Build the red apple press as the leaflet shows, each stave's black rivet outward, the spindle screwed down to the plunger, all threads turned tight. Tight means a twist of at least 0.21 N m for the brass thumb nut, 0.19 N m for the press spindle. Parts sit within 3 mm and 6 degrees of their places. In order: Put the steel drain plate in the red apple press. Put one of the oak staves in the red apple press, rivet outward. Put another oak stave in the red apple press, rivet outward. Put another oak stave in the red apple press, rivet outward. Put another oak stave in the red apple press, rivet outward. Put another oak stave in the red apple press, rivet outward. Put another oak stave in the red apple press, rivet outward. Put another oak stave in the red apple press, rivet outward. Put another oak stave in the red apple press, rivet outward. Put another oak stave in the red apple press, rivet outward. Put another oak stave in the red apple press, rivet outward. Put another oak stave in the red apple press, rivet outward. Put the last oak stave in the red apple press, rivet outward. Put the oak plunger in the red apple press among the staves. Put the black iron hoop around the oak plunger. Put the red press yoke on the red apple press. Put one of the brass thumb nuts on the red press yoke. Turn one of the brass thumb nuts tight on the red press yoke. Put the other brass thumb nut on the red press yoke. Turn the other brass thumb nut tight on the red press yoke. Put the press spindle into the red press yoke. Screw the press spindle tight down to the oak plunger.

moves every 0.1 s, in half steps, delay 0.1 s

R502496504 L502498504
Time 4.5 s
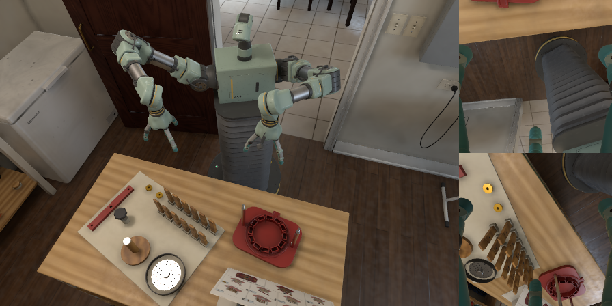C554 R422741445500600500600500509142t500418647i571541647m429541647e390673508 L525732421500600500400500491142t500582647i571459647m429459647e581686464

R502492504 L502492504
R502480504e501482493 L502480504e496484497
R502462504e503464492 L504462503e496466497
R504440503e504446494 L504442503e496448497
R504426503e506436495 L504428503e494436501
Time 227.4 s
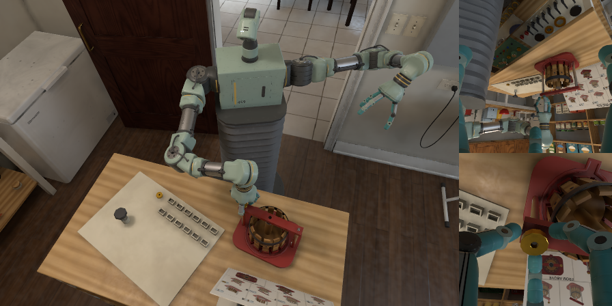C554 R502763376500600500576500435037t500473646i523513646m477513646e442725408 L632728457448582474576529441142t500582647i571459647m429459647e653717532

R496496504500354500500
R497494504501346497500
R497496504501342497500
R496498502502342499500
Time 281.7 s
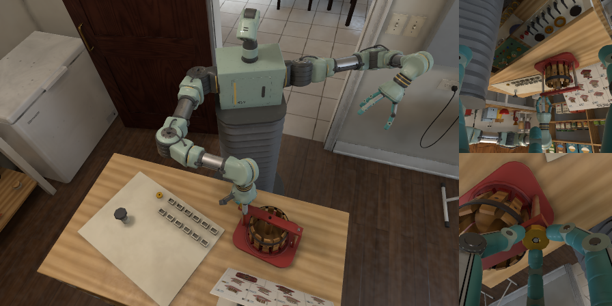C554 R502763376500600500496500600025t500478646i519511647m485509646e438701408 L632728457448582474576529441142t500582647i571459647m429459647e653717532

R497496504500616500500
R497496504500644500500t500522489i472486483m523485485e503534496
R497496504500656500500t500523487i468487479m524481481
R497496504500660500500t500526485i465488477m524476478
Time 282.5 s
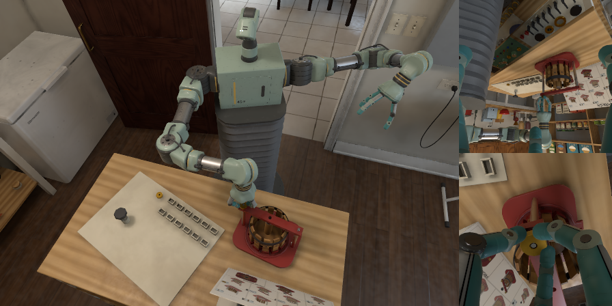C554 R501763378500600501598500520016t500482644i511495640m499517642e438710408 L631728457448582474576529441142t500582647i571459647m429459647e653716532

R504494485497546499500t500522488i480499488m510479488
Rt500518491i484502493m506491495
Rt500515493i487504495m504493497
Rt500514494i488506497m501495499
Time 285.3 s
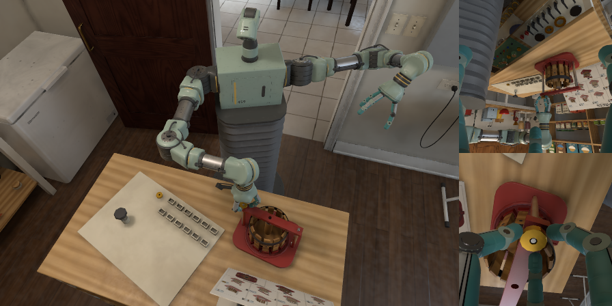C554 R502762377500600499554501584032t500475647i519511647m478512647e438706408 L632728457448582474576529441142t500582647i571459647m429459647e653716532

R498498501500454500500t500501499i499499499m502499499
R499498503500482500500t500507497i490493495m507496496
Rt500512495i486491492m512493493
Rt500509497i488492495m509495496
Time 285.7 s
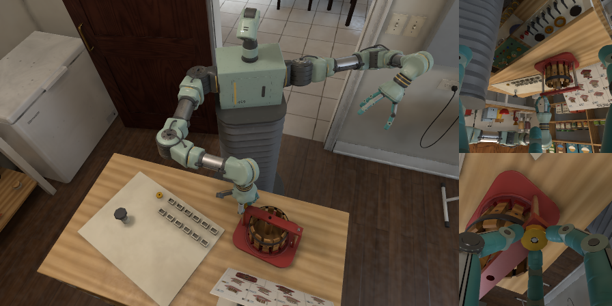C554 R502763377500600500527500596026t500477646i517511646m483509646e439703408 L632728457448582474576529441142t500582647i571459647m429459647e653716532

Rt500510496i487491493m510495495
R498496501500510500500t500516493i480487488m517490490
R498496501500526500500t500522490i474483482m523486485
R498496501500532500500t500522489
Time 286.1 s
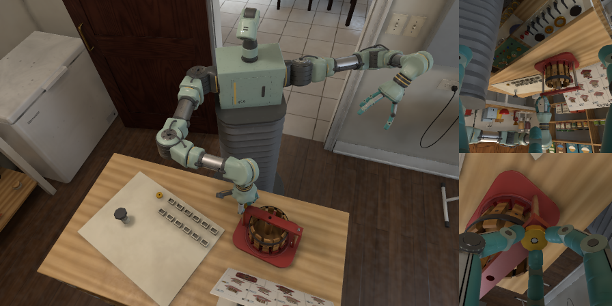C554 R502763377500600500528500596024t500478646i516511646m485509645e439703408 L632728457448582474576529441142t500582647i571459647m429459647e653716532

Ri473483482
R497496504500514500500t500524487i469481478m524483482
Rt500527485i466481474m526480479
Rt500530483i463479470m529478475
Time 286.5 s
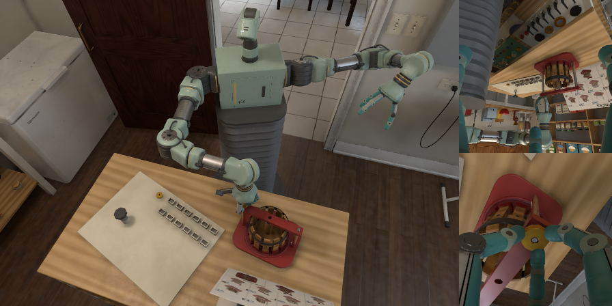C554 R502763376500600500540500592023t500478646i518510646m487511645e439704408 L632728457448582474576529441142t500582647i571459647m429459647e653716532

Rm528478475
Ri462480470
hold
hold
R492494502
R490494503t500530482m527477476
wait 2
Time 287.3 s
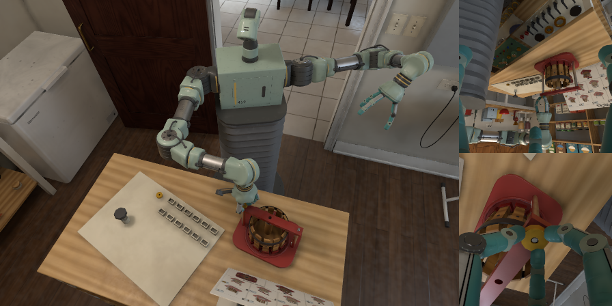C554 R502763376499600500540500592022t500479646i517510646m487511645e439704408 L632728457448582474576529441142t500582647i571459647m429459647e653716532

hold
R492494502499518498500
R492494502499532498500i463480470m527476475
R492494502500534500500
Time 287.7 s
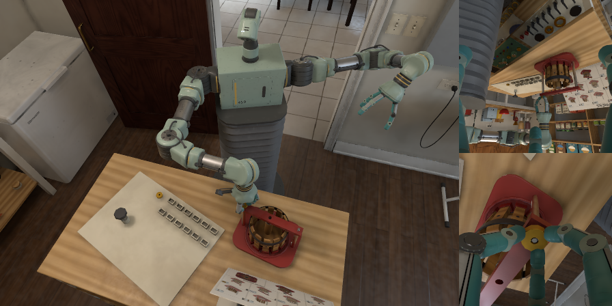C554 R502763376500600500543500590023t500479646i517510646m487511645e438704408 L632728457448582474576529441142t500582647i571459647m429459647e653716532

hold
Rt501530482i462482470m526473475
hold
hold
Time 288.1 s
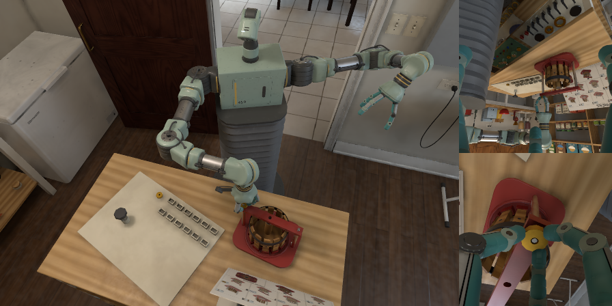C554 R502763376500600500552500585023t500479646i518508646m488512645e438705408 L632728457448582474576529441142t500582647i571459647m429459647e653716532

Rt501530482i461484470m525472475
R493494504500506500500
R493494504500520500500t501530482m524471474
R493494504500534500500
R493494504500534500500t501530482i461485470m524470474
hold
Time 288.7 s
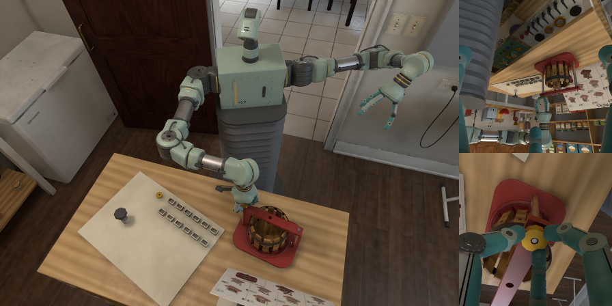C554 R502763376500600500557500582023t500478646i518508646m488512645e438705408 L632728457448582474576529441142t500582647i571459647m429459647e653716532

Rt501530482i460486470m523468474
hold
hold
hold
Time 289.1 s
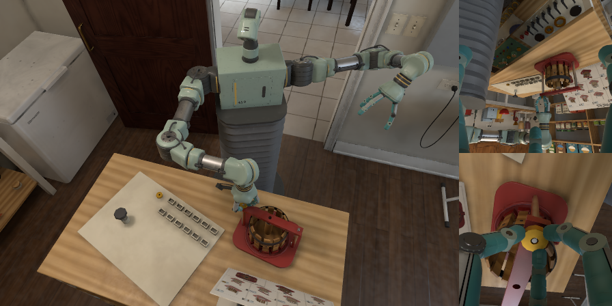C554 R502763376500600500564500577023t500478646i517508646m488513645e438705408 L632728457448582474576529441142t500582647i571459647m429459647e653716532

Rt501516492i478491488m516483488
Rt500501500i499500500m501500500
Rt500499500i501501500m499500500
R493496504t500497500i502502500m498500500
Rt500497499i503502499m497500499
Rt500495500i505503500m494500499
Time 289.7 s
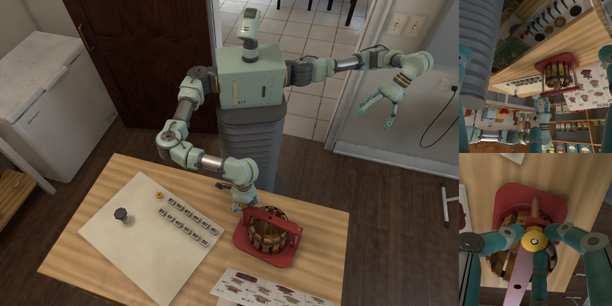C554 R501762377500600500565500576029t500476646i519509646m485516646e438705408 L632728457448582474576529441142t500582647i571459647m429459647e653716532

Rt500497500i504504500m493499499
Rm492499501
R493478504500498500500t500499500i503503500m493499501
R482444509500494500500m497500501
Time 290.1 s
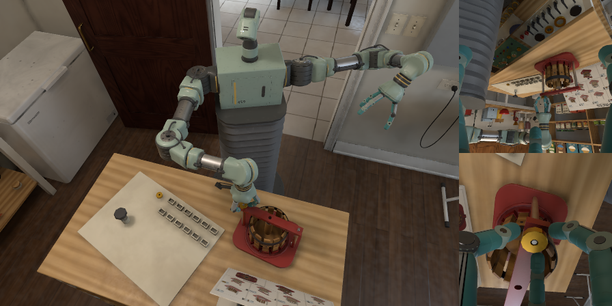C554 R501762376500600500566500575038t500472646i523513646m478515645e438705408 L632728457448582474576529441142t500582647i571459647m429459647e653716532

R450426521499484498500
R404438540499470498500
R362474556500458500500
R337512567500450500500t500499500
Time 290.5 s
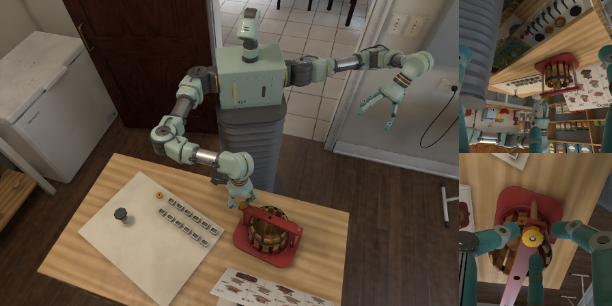C554 R496754378500600500561500580042t500471646i525514646m475515646e432700410 L632728457448582474576529441142t500582647i571459647m429459647e653716532

R328542568500446500500
R328560568502446499500
R333572568502446499500
R337578567501446502500
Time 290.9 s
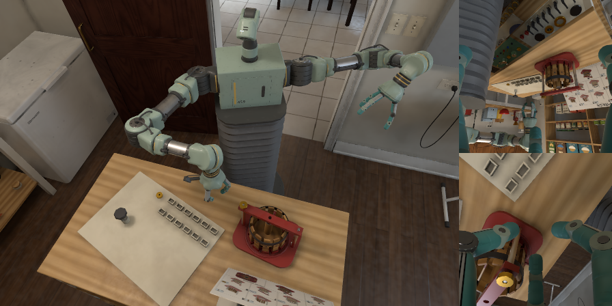C554 R470758388500600499537501593043t500470646i526514646m475515646e408701421 L632728457448582474576529441142t500582647i571459647m429459647e653716532

R338584566501446502500
R340590565501446502500
R342596564500446500500
R345602562500444500500
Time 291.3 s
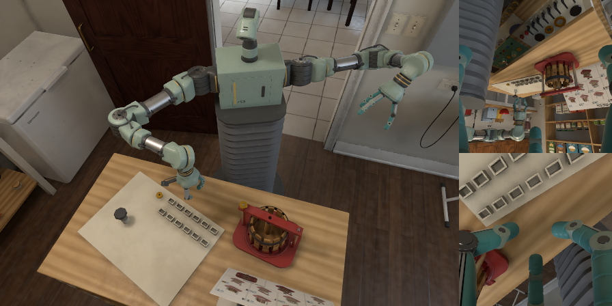C554 R446771398500600500509500600043t500470646i526514646m475515646e387707438 L632728457448582474576529441142t500582647i571459647m429459647e653716532

R349606560500444500500
R350610558500444500500
R355610555500446500500
R363612553500450500500
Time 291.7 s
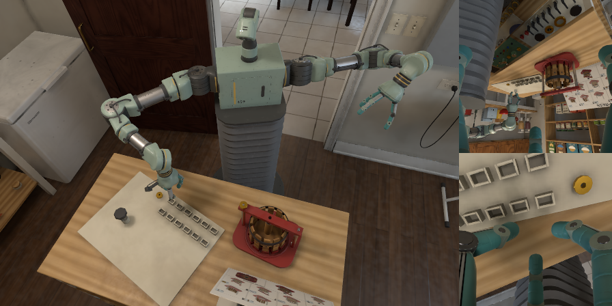C554 R422788407500600500479500598043t500470646i526514646m475515646e375713457 L632728457448582474576529441142t500582647i571459647m429459647e653716532

R390592544500460500500
R430560531498474501500
R465528515
hold
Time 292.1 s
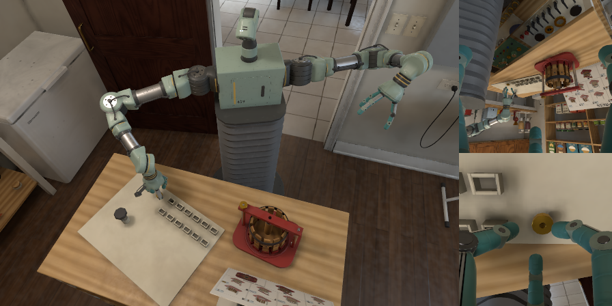C554 R404803413501600500457500590043t500470646i526514646m475515646e370716469 L631728457448582474576529441142t500582647i571459647m429459647e653716532

hold
hold
hold
hold
